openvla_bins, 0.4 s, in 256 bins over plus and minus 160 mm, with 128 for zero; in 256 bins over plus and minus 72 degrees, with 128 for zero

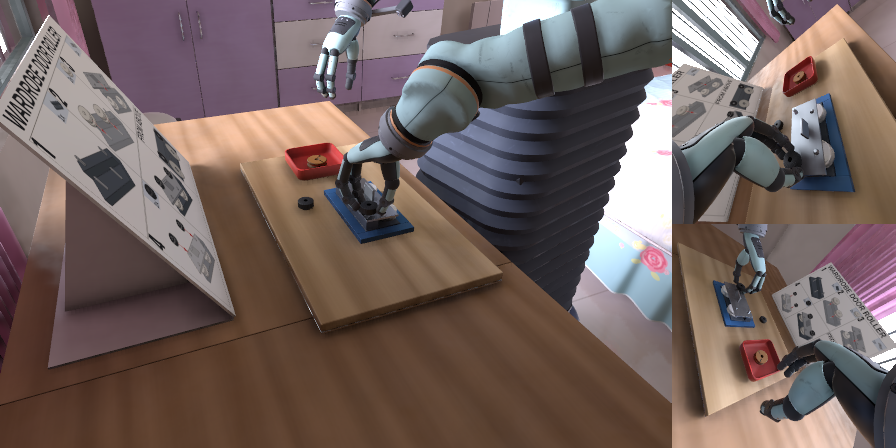R 6 -239 833, 0 83 56, -61 44 -66, 44, tips 12 11 105, 20 68 105, 5 68 105. L 45 -27 639, 2 84 55, 82 30 -49, 21, tips 14 -22 104, 21 -56 105, 5 -56 105. Base. Camera 392, 0 -83 -55

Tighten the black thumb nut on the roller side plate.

128 128 128 128 128 128 139 128 128 128 128 128 128 128 128 128 128 127 129 128 70 89 91 128 129 128 128 126 128 128 126 128 128 128 128
